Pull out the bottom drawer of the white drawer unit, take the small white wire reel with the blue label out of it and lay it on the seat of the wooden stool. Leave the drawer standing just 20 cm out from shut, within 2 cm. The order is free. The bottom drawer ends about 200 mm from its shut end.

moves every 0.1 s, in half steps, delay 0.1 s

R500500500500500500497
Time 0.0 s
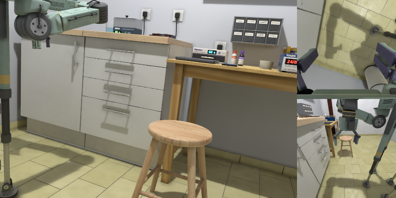C511 R353516612508599507493507401120e434463582

R509506500
R523516502504502500491
R542530505506504499500
R561544507508506498488
R577554509511508499500e561524452
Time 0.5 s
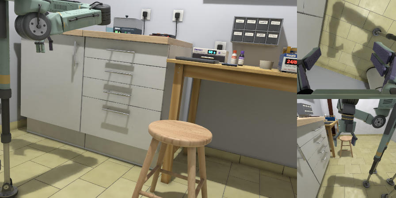C511 R359520613509599510491510401110e438465580

R586562509513508499487
R590564509513508499500
R590564509513508499488
R591564511514508498500e558534431
R588564510514508498487e554528426
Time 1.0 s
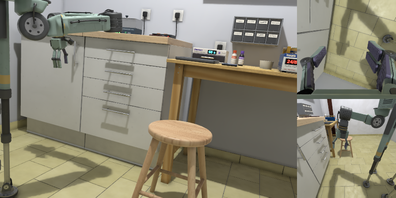C511 R382537616510597520484522404088e455474565

R593564510513508499500
R592564508513510499487
R591564511514510498500
R590566509514508498488e532536426
R590564509513508499500e527536426
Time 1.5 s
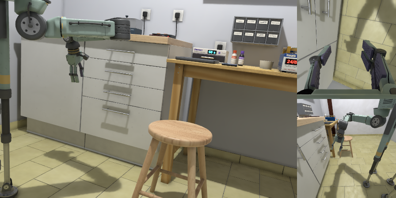C511 R406554618514594531477534409070e467484546

R590562509513508499487e521534431
R588562510513508499500
R591562511514508498487
R591566511515510500500
R591564511515510500490
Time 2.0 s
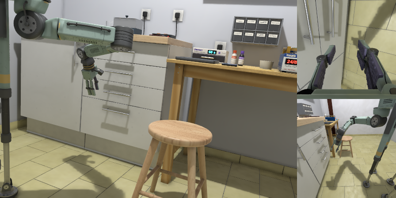C511 R430571621517590541471544415048e472494528

R588566519513508499500e500540462
R582566530510506498497e498536486
R569562541508506498500e494538507
R550552547
R534542546
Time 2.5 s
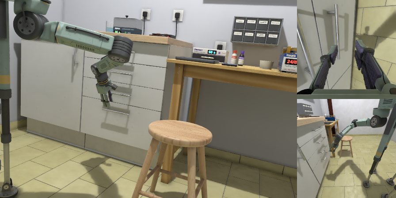C511 R451588628521585548466552422040e472505520

R519528535502500499500
R508514523
hold
R501500502
hold
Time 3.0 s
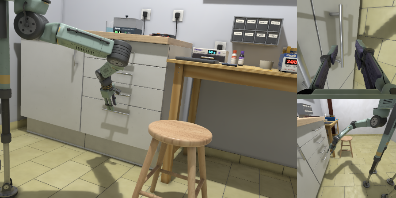C511 R454593635521585549466553422040e471509525

R500500500500500500497
R502504508
R504512518500500500491
R507524530
R511534539500502500493
R511538539
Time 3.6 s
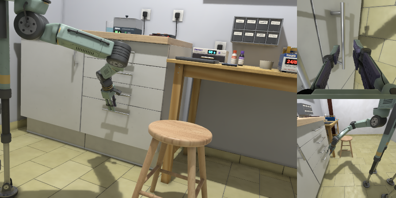C511 R455596638521585549466553422031e470511528

R511540533500500500497
R509536524
R508530516
R505518511
R502506504
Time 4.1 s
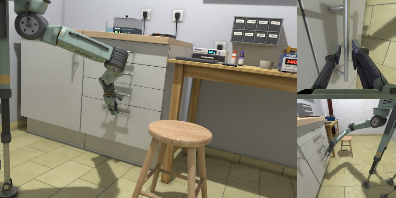C511 R458606646521585548466553422025e467517536

hold
R500498500500500500475
R500500500
hold
hold
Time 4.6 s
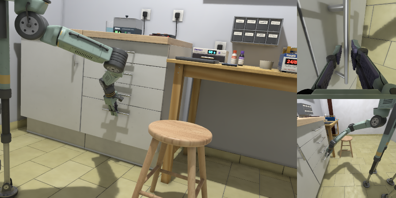C511 R458606647521585548466553422019e466518537

hold
hold
hold
hold
hold
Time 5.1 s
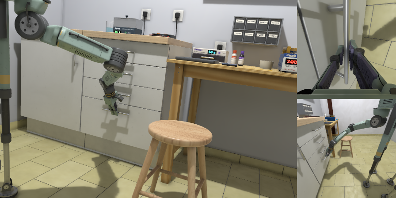C511 R458606647521585548466553422011e466518537

hold
R495500485
R488500470498500501500e507492481
R478500448496500502500
R470500430495500503500
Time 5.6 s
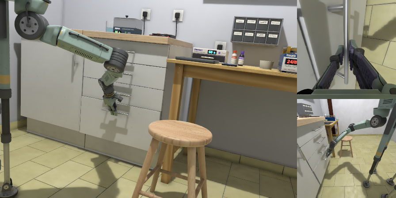C511 R457606644521585549466553422011e467518535

R465500419493500503500
R465500419491500504500
R465500419491500504500
R464500417491500504500e508490450
R464500417493500503500e507486453
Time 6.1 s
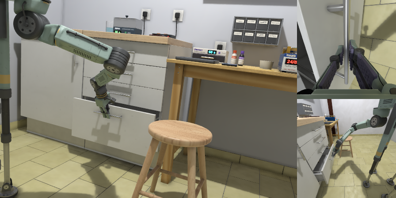C511 R448606623520587544465548420011e469517521

R464500417493500503500e505488449
R468500427493500503500
R473500437493500503500
R481500454495500503500
R488500468495500503500
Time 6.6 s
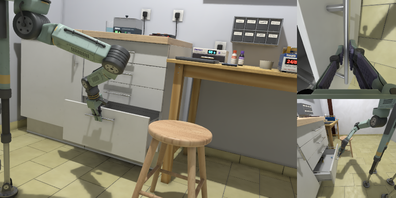C511 R439606604518590540464544418011e470516508

R494500487
R498500496498500501521
hold
R499500498
hold
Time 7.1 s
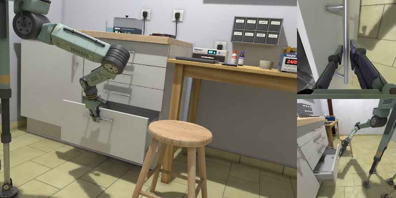C511 R438606601517590539464543417020e470515505

hold
hold
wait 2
R499486494
R497472488
R497454488497500499500
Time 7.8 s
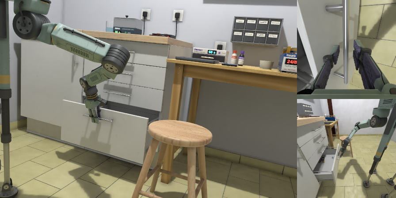C511 R438605600517591539464542417032e470514505

R501442493496502500500
R514432502490502498500
R525430515487502495505
R539430533481504493500
R551434545476506491516e507430576
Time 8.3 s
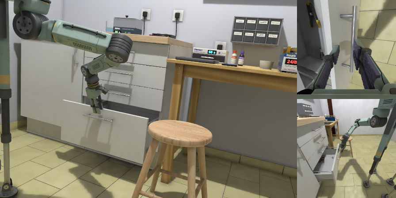C511 R440590600519592533463538415033e473502507

R563446559473506490500e500438595
R566464566473506490514
R562476562474506492500
R553478553478504490508
R539484541483504492500
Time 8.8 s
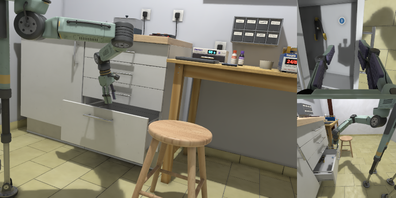C511 R456578614528596510461520410056e472489529

R525492526489502496500e488488541
R515496513e493492523
R506498504499500498500
R500500500
hold
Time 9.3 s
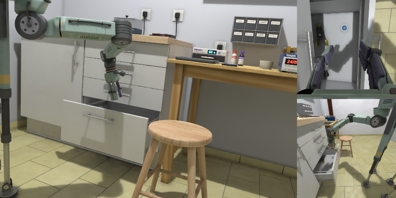C511 R462575621531595501460514409060e470487539

hold
hold
R507510501500494500500
R514524502497488499500
R521540503496480500500
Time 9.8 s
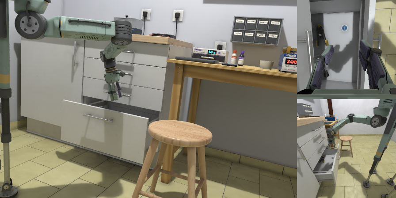C511 R462576621531595501461514409060e470487539

R527552505496472500503
R535562504495466498500
R536568506493464499500
R538574507493462499500e497528508
R537576505493462499500
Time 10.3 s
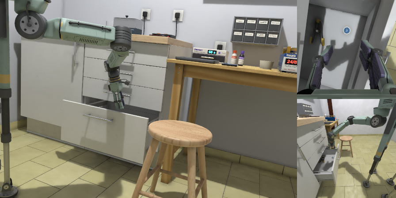C511 R470590622531595504486509401063e470495539

R537584505493466499500
R538598502494470501500
R536606501496478500500e484562514
R530606499497484499500e480562523
R524598500497490499500e476560524
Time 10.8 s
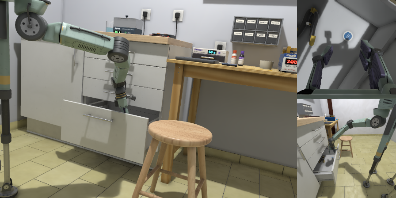C511 R480614623529595506515502401063e467507543

R520582500498494501500e478556519
R516560501e481542516
R511538499
R504520500
hold
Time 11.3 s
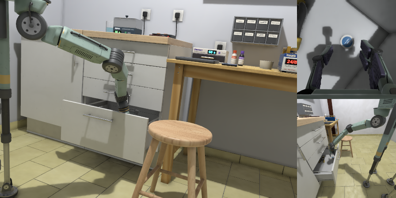C511 R485633623529596506520501402063e462520547

R500500500
hold
R502502499
R504516500
R507532501498500501500
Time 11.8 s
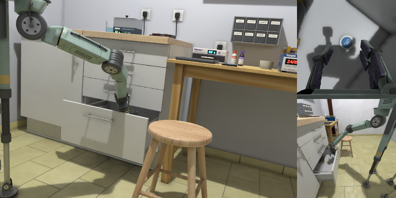C511 R486634623529595507520501402063e462520547

R511546499
R513548500
R513542499
R508530503500500500500
R505514502
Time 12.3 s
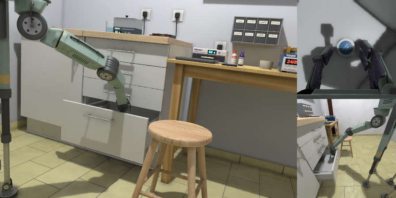C511 R489645623529596506520500402063e456529551

hold
hold
R500500500500500500476
hold
hold
hold
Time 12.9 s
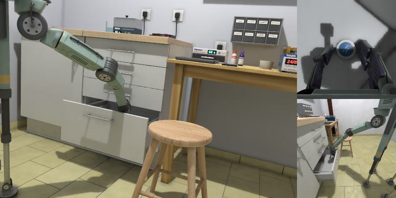C511 R489647623528596506520500402058e455531552

hold
hold
hold
R502500499500500500494
hold
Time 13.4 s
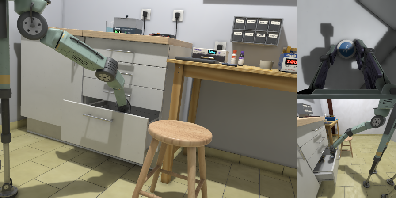C511 R489647623528596506520500402042e455531552

hold
hold
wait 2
R493484499
R488462497
R483436497e535446480
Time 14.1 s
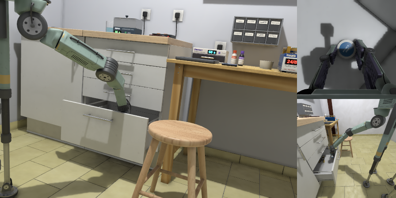C511 R488646623528596506520500402042e456530551

R476418496e540432477
R471402494e539426475
R468394493e536424468
R468390493e529422473
R466390494e523424478
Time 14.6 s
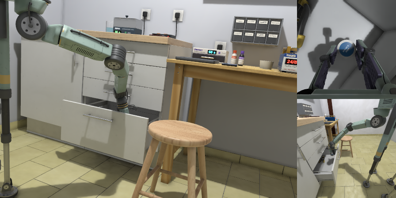C511 R482624622529595506520500402042e465513544

R467388495e518426481
R468390493e514426478
R471392489e511428477
R477388484500500500500e509428472
R493392470502502499500e509430454
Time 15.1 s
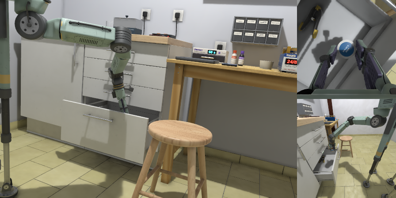C511 R474595620529596506520500402042e470493538

R512404455505502497500e508430437
R535424438506502495500
R553438425507502492500
R566458419508502494500
R573470415509502491500e493470395
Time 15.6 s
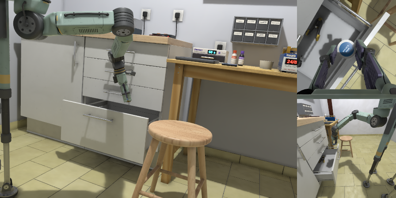C511 R479572606533594510519504402042e472476519

R575478415507502492500e488476402
R577480414507502492500e482476405
R575482415506504495500e479482411
R573486415505504496500e476486421
R575490415502504499500e475488428
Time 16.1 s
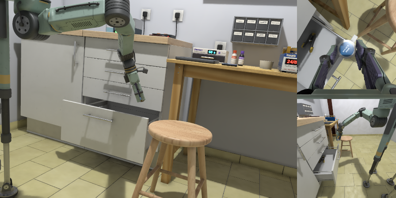C511 R498565584539591516517510402042e469470493

R573492415500504500500e477490440
R575496415498506501500e479494450
R575498415497506503500e482500457
R576500412494508505500e487504466
R573504415493508508500e492508477
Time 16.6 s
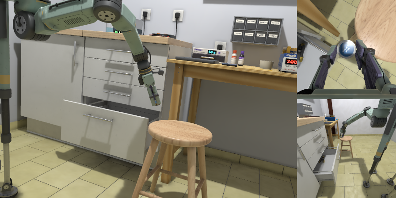C511 R518563561539591514513510401042e463468477

R574506413491508509500e495510485
R572508414491508509500e500518491
R572512414491508509500e505524497
R569518420491506509500e507528501
R556532435494504505500e511536506
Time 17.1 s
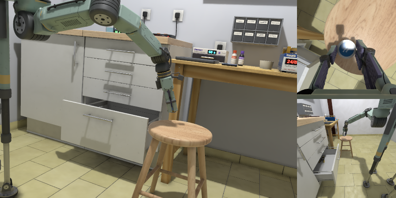C511 R538565538532595505505504400042e462472473

R540546453495504503500e510538507
R526546470e507532506
R514534487
R505518496
hold
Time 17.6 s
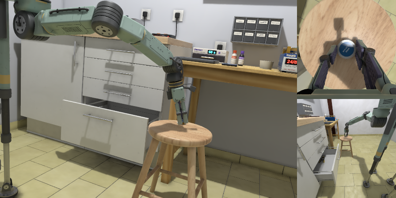C511 R547575527529596501503500400042e464481474

hold
hold
R500502500
R500506500
R500510500
R500512500
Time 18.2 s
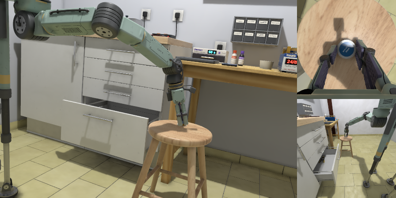C511 R548576526529596501503500400042e464482475

R500510500
R500512500
R500512500
R500512500
R500510500
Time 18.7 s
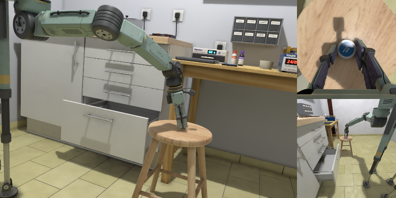C511 R548579526529596501502500400042e465484475

R500512500
R500512500
R500500500
hold
hold
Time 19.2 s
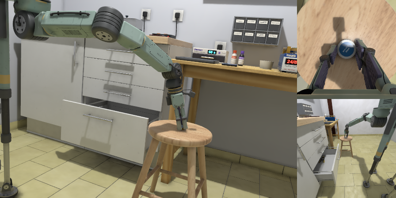C511 R548581526530596501503500400042e465485475

hold
hold
hold
R500500500500500500517
hold
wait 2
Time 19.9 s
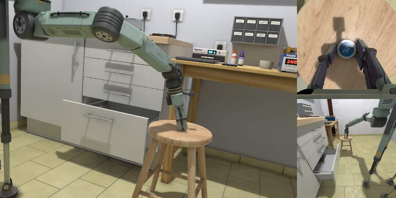C511 R548581526530596501502500400050e465485475

hold
hold
R500498500501500502504
R500488500
R500474500500500500512
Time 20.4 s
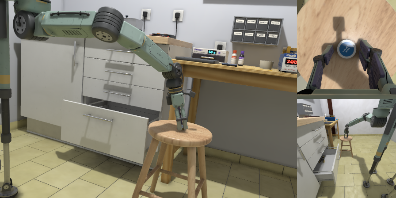C511 R547580526529596501503500400063e465485475

R495456498499500498500
R487442500499500498520
R473430499502500495500e477442473
R461430496503498492520e469434466
R458438495503498492500
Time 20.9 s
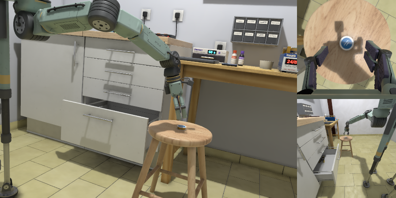C511 R543566526532595501503501400087e462476471

R462450498501500493509
R469464499502500495500
R479476498
R490488498
R496496500500500500500
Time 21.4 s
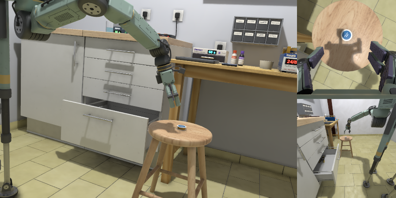C511 R535556525537593503503502400100e454465464

hold
hold
hold
hold
hold
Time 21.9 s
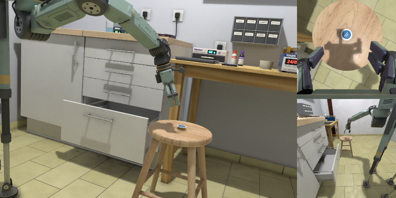C511 R535556525537593503503502400100e454465463

hold
hold
hold
hold
hold
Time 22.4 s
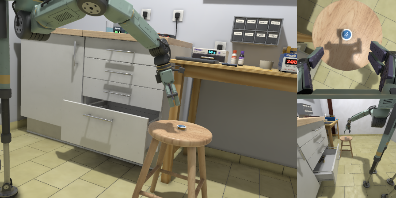C511 R535556525537593503503502400100e454465463

done
